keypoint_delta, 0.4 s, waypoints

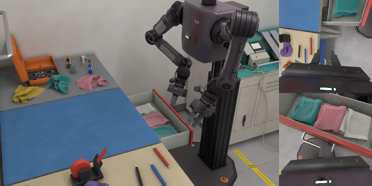R 193 1014 1593, -33 86 -38, -76 0 65, 0. L 237 853 1178, -49 86 -13, 79 50 36, 32. Base. Camera 1744, 0 50 86, 100 1 0

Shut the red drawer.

R482507493496498498496498498 L500500500 B500500500
